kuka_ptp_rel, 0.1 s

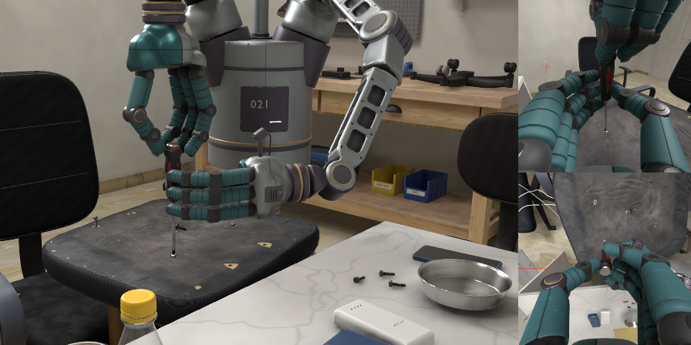R joints 19 56 27 73 -49 62 -104, 822 -258 209, 0 0 -100, -61 79 0, 27, tips 0 -24 230, 37 10 230, 0 31 235, -37 30 235. L joints 18 99 26 53 57 56 -57, 836 -236 110, 21 -98 0, -98 -21 0, 16, tips 0 27 231, 37 -22 234, 0 -18 234, -37 -11 235. Torso joints 175. Camera 2074 -177 461, -97 8 -25, 8 100 1

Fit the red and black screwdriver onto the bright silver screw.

R: PTP_REL {A1 -0.78, A2 -0.22, A3 -1.27, A4 -0.10, A5 1.35, A6 -0.38, A7 7.19}
R: GRIP(55.0)
R: SET_thumb({thumb_x 0.0, thumb_y -2.8, thumb_z 0.4})
R: SET_index({index_x 0.0, index_y 1.4, index_z 0.2})
R: SET_middle({middle_x 0.0, middle_y -2.0, middle_z -0.3})
R: SET_ring({ring_x 0.0, ring_y -2.3, ring_z 0.5})
L: GRIP(1.3)
